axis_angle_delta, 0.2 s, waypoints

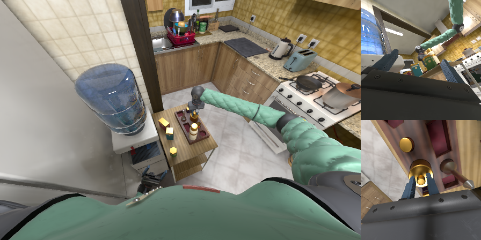R 701 -159 106, 0 1 -100, -12 99 0, 28. L 328 128 16, 41 -54 73, -18 -84 -52, 110. Base. Head -4 54. Camera 130 -8 831, 58 -4 -81, -7 -100 0

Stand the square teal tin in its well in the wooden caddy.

right position: 0.0 0.0 0.9; gripper: 3.5
left position: 0.0 0.0 0.0
base: 0.0 0.0 0.0
head: 0.1 -0.1
